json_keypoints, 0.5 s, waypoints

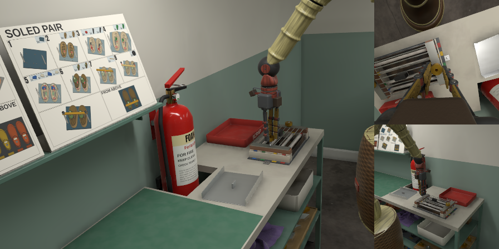R 508 -139 106, 0 0 -100, 54 84 0, 31. Base. Camera 462 1263 645, 25 -91 -32, -97 -23 -9
{"arm": {"points": [507.1, -138.2, 226.4, 493.8, -160.0, 106.5, 521.2, -117.2, 106.4]}, "base": [0.0, 0.0, 0.000]}

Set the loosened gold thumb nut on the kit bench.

{"arm": {"points": [499.0, -113.2, 245.5, 480.0, -123.2, 125.5, 518.3, -103.5, 125.5]}, "base": [0.2, 0.2, 0.000]}
